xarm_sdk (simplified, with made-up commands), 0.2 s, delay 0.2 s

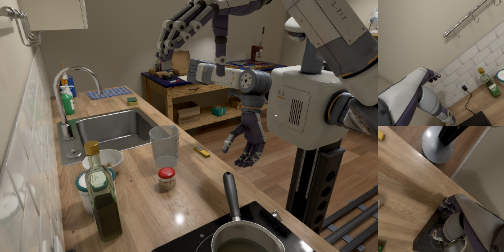R 475 123 182, 77 16 -61, -63 16 -76, 50, tips 15 14 124, 21 79 125, 4 79 125, -13 79 121, -27 82 109. L 659 240 486, 34 0 -94, -94 -1 -34, 96, tips 15 12 123, 21 -106 124, 4 -106 125, -13 -107 122, -28 -104 102. Base. Camera 842 610 554, -38 -82 -42, -90 43 -2
right.set_servo_cartesian([475.4, 122.7, 181.6, -128.9, 13.1, -88.6])
right.set_gripper_position(444)
right.move_thumb(14.9, 14.1, 124.5)
right.move_index(21.1, 79.1, 125.3)
right.move_middle(3.7, 79.2, 125.1)
right.move_ring(-12.5, 79.4, 121.2)
right.move_little(-27.2, 82.4, 109.4)
left.set_servo_cartesian([658.7, 239.7, 485.8, -160.3, 0.0, -89.6])
left.set_gripper_position(850)
left.move_thumb(15.1, 12.0, 123.1)
left.move_index(21.1, -105.7, 124.2)
left.move_middle(4.0, -106.2, 125.3)
left.move_ring(-12.5, -106.9, 121.5)
left.move_little(-28.1, -104.4, 102.2)
base.move(0.0, 0.0, 0.0)

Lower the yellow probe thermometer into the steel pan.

right.set_servo_cartesian([453.9, 24.6, 151.7, -145.7, 7.6, -88.4])
right.set_gripper_position(445)
right.move_thumb(15.1, 14.1, 124.5)
right.move_ring(-12.7, 79.0, 121.4)
right.move_little(-27.2, 81.6, 109.2)
left.set_servo_cartesian([658.0, 241.1, 485.8, -160.3, 0.0, -89.6])
base.move(-0.1, 0.0, 0.0)
